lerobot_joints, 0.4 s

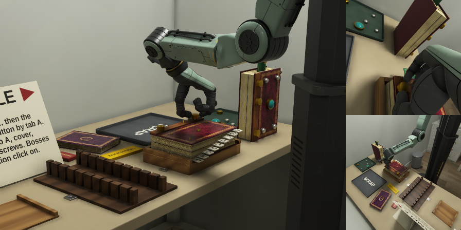R joints -35 18 72 -34 -104 110, 530 171 91, -1 0 -100, 18 -98 -1, 12, tips 22 34 128, 23 78 131, 8 52 89, -14 49 79. Torso joints 823. Base. Camera -1068 545 535, 95 -18 -26, -18 -98 1
{"j1.pos": -35.0, "j2.pos": 17.8, "j3.pos": 71.7, "j4.pos": -34.0, "j5.pos": -104.2, "j6.pos": 110.3, "grip.pos": 10, "thumb_x.pos": 22.1, "thumb_y.pos": 34.3, "thumb_z.pos": 128.2, "index_x.pos": 23.1, "index_y.pos": 78.4, "index_z.pos": 131.1, "middle_x.pos": 8.3, "middle_y.pos": 52.5, "middle_z.pos": 89.1, "ring_x.pos": -13.6, "ring_y.pos": 48.7, "ring_z.pos": 79.2, "t1.pos": 822.7, "forward.pos": 0.0, "left.pos": 0.0, "turn_left.pos": 0.0}

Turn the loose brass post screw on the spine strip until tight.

{"j1.pos": -34.3, "j2.pos": 6.1, "j3.pos": 87.4, "j4.pos": -36.1, "j5.pos": -85.3, "j6.pos": 78.3, "grip.pos": 11, "thumb_x.pos": 22.2, "thumb_y.pos": 33.7, "thumb_z.pos": 128.4, "index_x.pos": 23.0, "index_y.pos": 78.3, "index_z.pos": 131.0, "middle_x.pos": 8.3, "middle_y.pos": 52.3, "middle_z.pos": 89.2, "ring_x.pos": -13.6, "ring_y.pos": 48.1, "ring_z.pos": 78.7, "t1.pos": 822.7, "forward.pos": 0.1, "left.pos": 0.0, "turn_left.pos": 0.0}
